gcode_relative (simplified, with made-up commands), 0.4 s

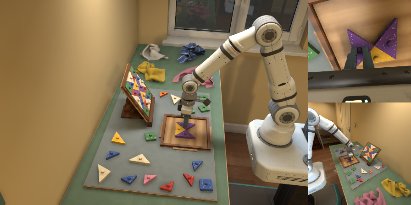R 492 17 46, 0 0 -100, 11 99 0, 12. Base. Camera 522 1093 925, 10 -81 -58, -99 -13 2

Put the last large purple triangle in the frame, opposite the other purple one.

G91 G1 X-0.2 Y-0.2 Z-2.3 A0.0 B0.0 C0.0 S7.7
